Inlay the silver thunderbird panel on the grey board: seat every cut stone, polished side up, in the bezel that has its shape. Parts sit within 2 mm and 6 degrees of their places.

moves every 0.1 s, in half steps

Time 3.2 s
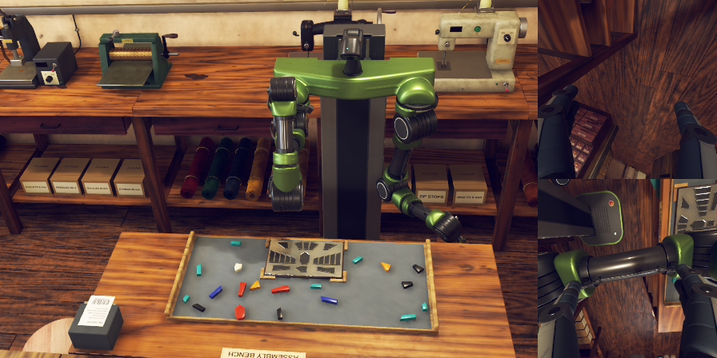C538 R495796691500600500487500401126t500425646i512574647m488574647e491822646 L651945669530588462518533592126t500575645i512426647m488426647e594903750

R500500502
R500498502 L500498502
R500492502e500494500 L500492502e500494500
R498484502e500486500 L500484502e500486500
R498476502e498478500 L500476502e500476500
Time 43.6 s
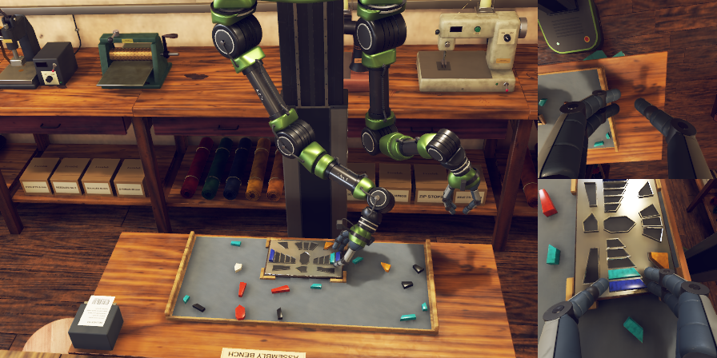C538 R529863617445582516515491598052t500465645i512532646m488536647e499791679 L622825623500600500595500468019t500519646i512483647m488482647e571807698

Ri500505500m500502500
hold
Ri500503500
hold
Rt500498500
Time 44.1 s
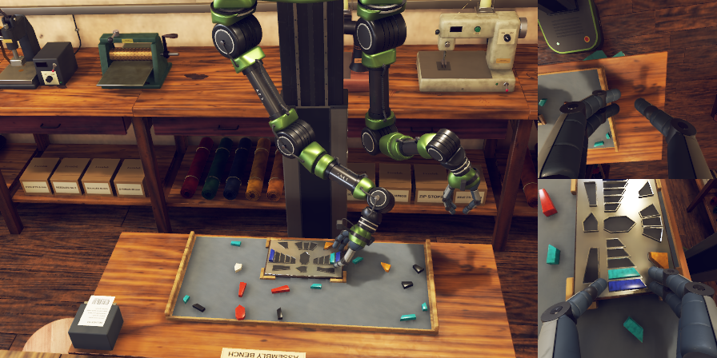C538 R529863617445582516515491598057t500463645i512536646m488538647e499791679 L622825623500600500595500468019t500519646i512483647m488482647e571807698

R498490502
R498472502
R512458498498508490500
R535454490496520476500m500499500
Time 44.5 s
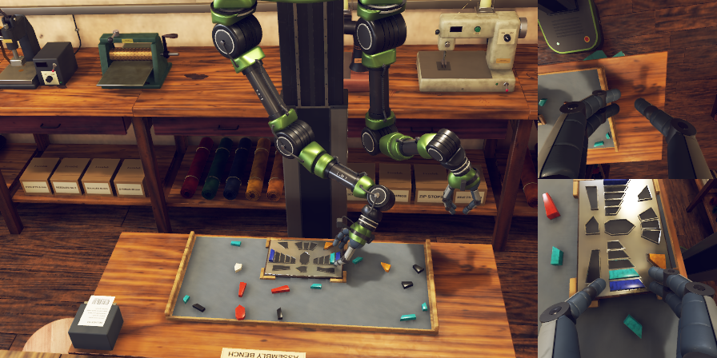C538 R530860617446583516516491598059t500461645i512537646m488538647e498791680 L622825623500600500595500468019t500519646i512483647m488482647e571807698

R562460481488536459500t500508500i500492500m500491500
R584474472484548444500t500512500i500488500m500488500
R598486468476556437500t500512500m500488500
R606492466470560434500t500503500i500498500m500497500
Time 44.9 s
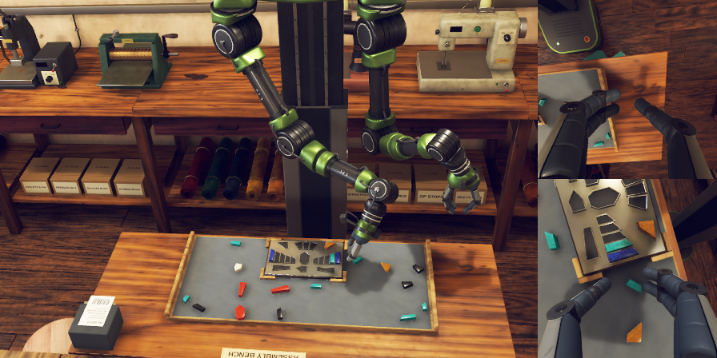C538 R542855613474595518536492593039t500471645i512527647m488528647e499789677 L622825623500600500595500468019t500519646i512483647m488482647e571807698

R606496468464562435500t500503499i500497499m500497499
R605500473460560438500t500501500i500499500
R595510476462554446500t500504499i500497499m500496499
R578524482466544457500t500503500i500498500
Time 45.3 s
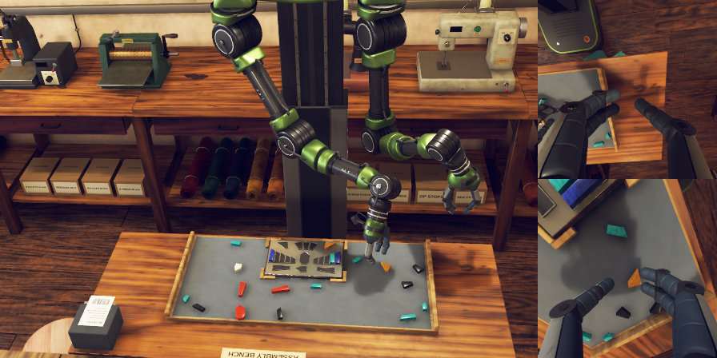C538 R558855608507600503559493580035t500473645i512526646m488526646e500789678 L622825623500600500595500468019t500519646i512483647m488482647e571807698

R554530486475532472500t500501500m500499500
R529522493485518484500t500501500i500499500m500499500
R512510498t500499501i500501501m500501501
Ri500500501
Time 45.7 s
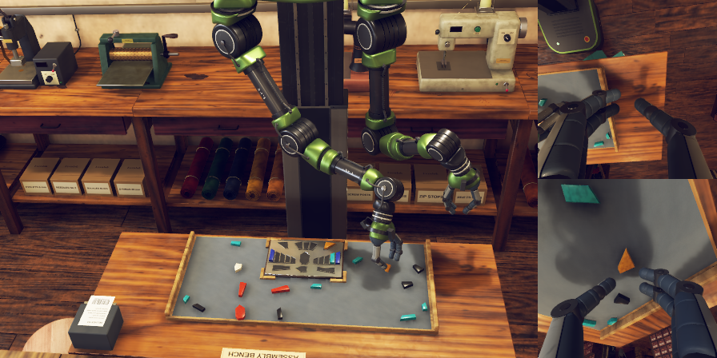C538 R568860605522597487572493570032t500475645i512524646m488524646e502789679 L622825623500600500595500468019t500519646i512483647m488482647e571807698

hold
hold
R498510502
R498522502500502498500
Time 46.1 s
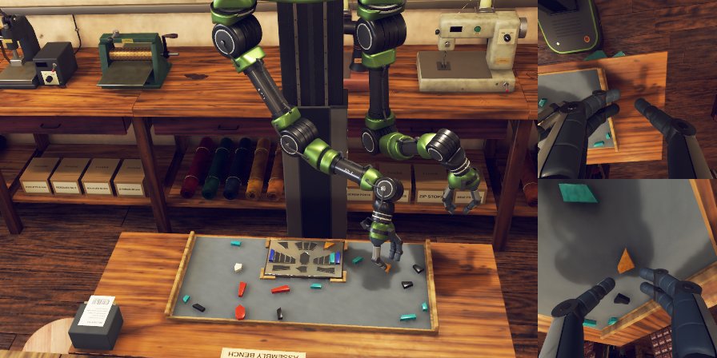C538 R568860605522597487572493569033t500474646i512524647m488525647e502789679 L622825623500600500595500468019t500519646i512483647m488482647e571807698

R498530500
R498532500t500505500i500495500m500495500
R496526501t500506500i500494500m500494500
R498518502t500506500i500494500m500494500
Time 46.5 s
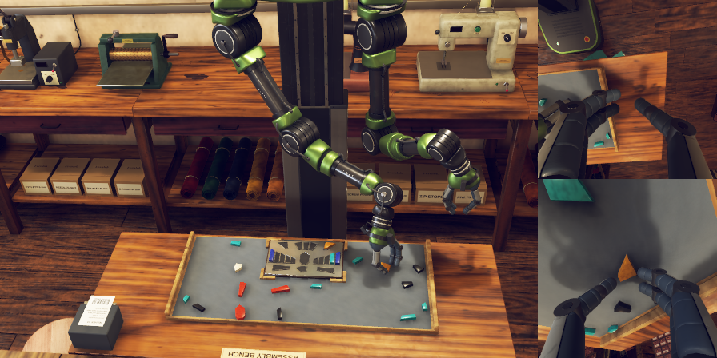C538 R568865605523596487572492569026t500478646i512521647m488521647e503788678 L622825623500600500595500468019t500519646i512483647m488482647e571807698

R498510502t500502499i500498499m500498499
Rt500504499i500497499m500497499
hold
hold
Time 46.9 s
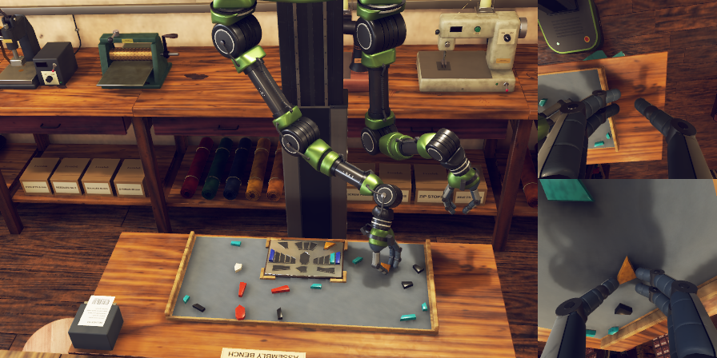C538 R568866605523596486572493569022t500480645i512520647m488517646e503787677 L622825623500600500595500468019t500519646i512483647m488482647e571807698

R499480504 L478500492500504500500t500504500i500497500m500497500
R491456506500498500500 L452502482498506500500t500511500i500489500m500490500
R462430515500494500500 L415504469496510503500m500490500
R426424530500488500500i500495499m500499500 L387506458494514503500
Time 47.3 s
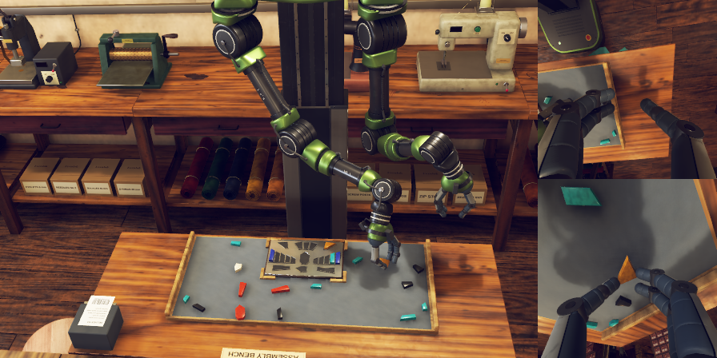C538 R565859606523596487571493570020t500481645i512520647m488517646e500790679 L614826619499600499594500465037t500528646i512474647m488474647e570807699

R387442547500482500500 L365512450495516505500
R360466558500476500500 L354516445493518505500
R345486563500474500500 L349522442493518505500
R341494564500472500500 L349524440493520505500
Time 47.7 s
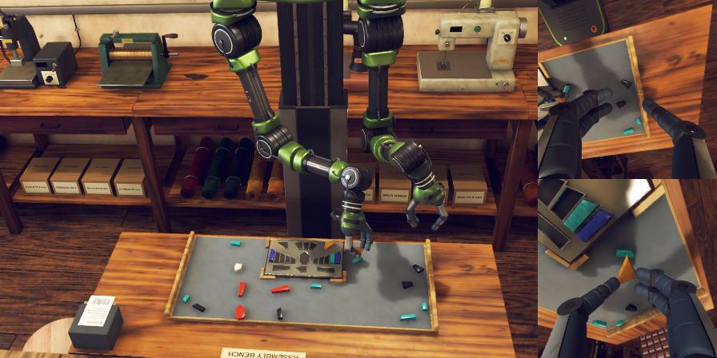C538 R544854614525596490562492578020t500481645i512519647m488516646e482802692 L591829610497600496590501456041t500529646i512472647m488472647e569807699

R341498564500472500500 L348528438493520507500
R341498564500472502500 L348528438493520507500
R341498564500472502500 L349530440493520507500
R341498564500472500500 L349532440493518507500
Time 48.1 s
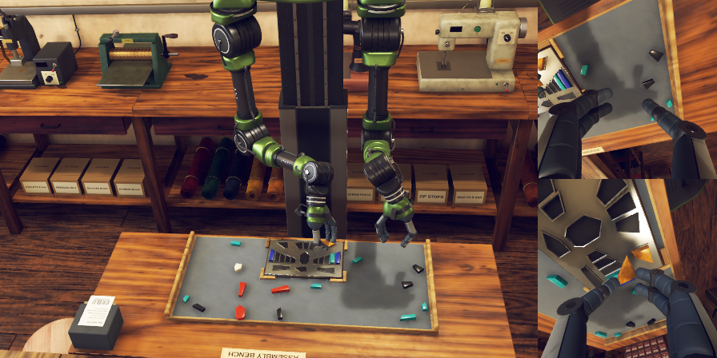C538 R518854624525597494549492587020t500481645i512519647m488516646e462807709 L567834599493600493584502446041t500529646i512472647m488472647e567807694

R341500566500474500500 L349534440493518507500
R347504563498474500500 L351536440495518507500
R368516555498478500500 L351538440495520507500
R394528544498482500500 L353540440496520509500
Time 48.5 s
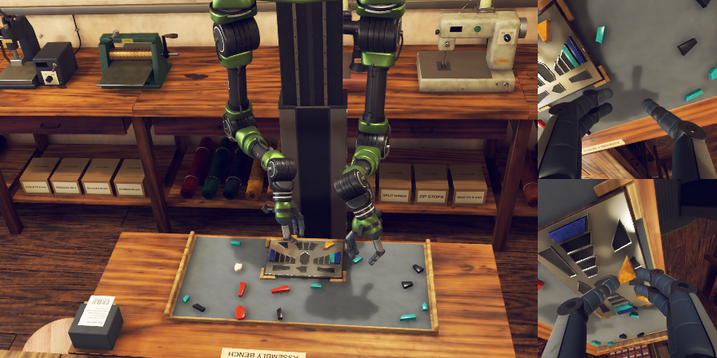C538 R494855634527596497536493593020t500481645i512519647m488516646e452806729 L542840589490599492578503438041t500529646i512472647m488472647e563805685

R434526528 L353540440494518509500
R466516516500494502500 L355542439494518509500
L355544439496518509500
L355544441496518509500
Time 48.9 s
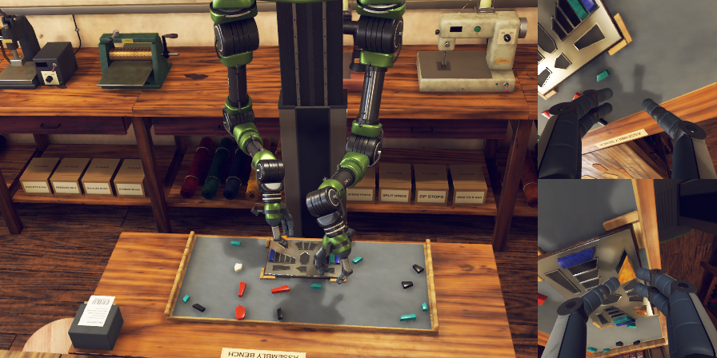C538 R488858636526597499532493594020t500481645i512519647m488516646e451804735 L518847579484598491571505430041t500529646i512472647m488472647e555802675

L353536441496518509500
L353526440495520507500
L351520440495520507500
L357520441496518509500
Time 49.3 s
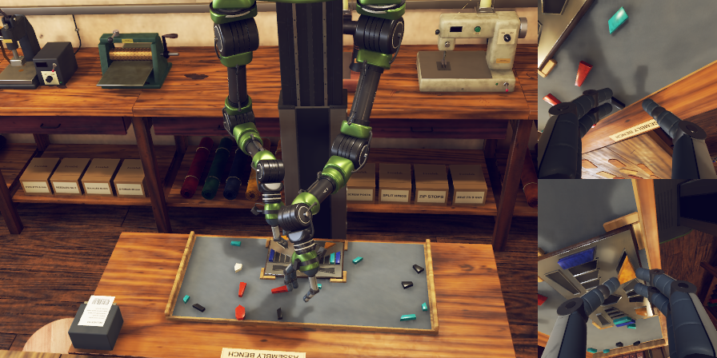C538 R488858636526597499532493594020t500481645i512519647m488516646e451804736 L494852569480598491563506422041t500529646i512472647m488472647e543794662

L383536452495514507500
L416550465497510507500
R502498502 L454544480
L480526491498504502500
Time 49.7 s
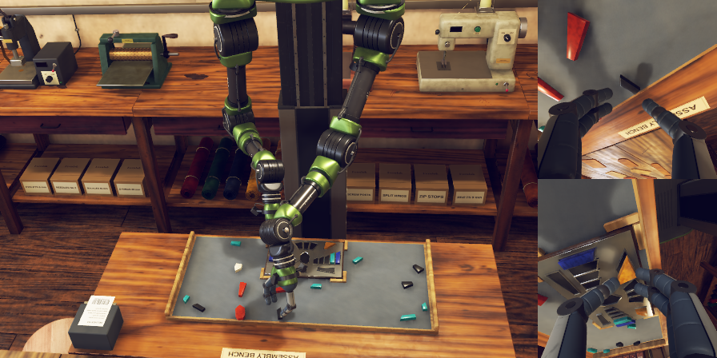C538 R488858636526597499532493594020t500481645i512519647m488516646e451804736 L480859563477597491558507419041t500529646i512472647m488472647e532783652

hold
hold
hold
hold
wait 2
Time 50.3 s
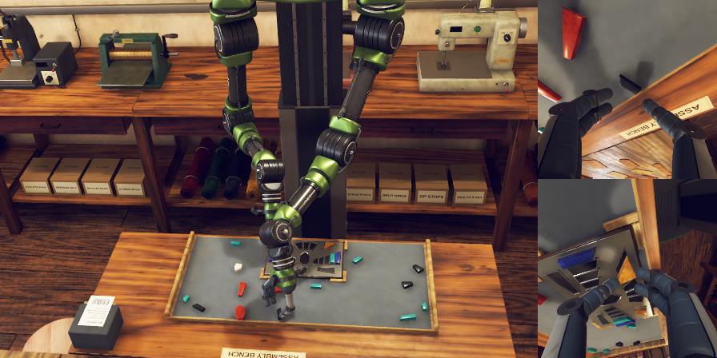C538 R488858636526597499532493594020t500481645i512519647m488516646e451804736 L480860563476597491558506419041t500529646i512472647m488472647e531782651

R504500499
L502498502
hold
hold
hold
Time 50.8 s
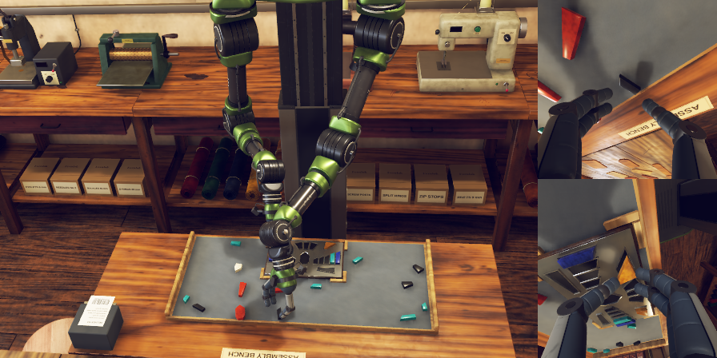C538 R488858636526597499532493594020t500481645i512519647m488516646e451804735 L480860563476597491558506419041t500529646i512472647m488472647e531782651

R502506500500502500500 L502508502500500502500
R504514497500504500500 L502520502500502502500
R504522497 L502530502
R502524498t500502500i500497499 L502532502t500495500i500505500m500505500
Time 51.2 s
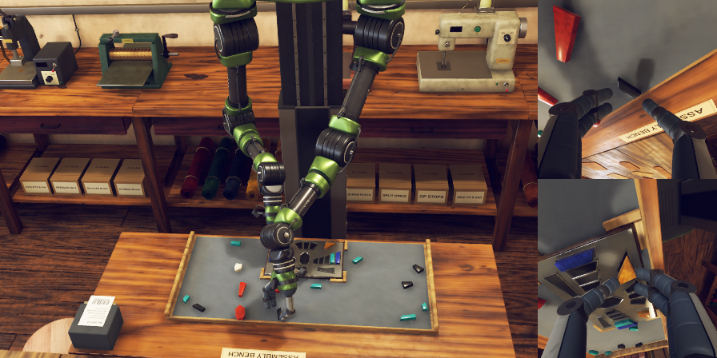C538 R488861635526597498534492594020t500481645i512519647m488516646e451805735 L480864563476597491557507418040t500529646i512472647m488472647e531781650

R502520500498502500500t500501500i500499500 L502526502t500494500i500506500m500506500
R500514502t500499500i500501500m500501500 L503518504t500494500
Rt500498500i500502500m500503500 Lt500497499i500502499m500502499
Rt500496500i500503500m500504500 Lt500496499i500503499m500503499
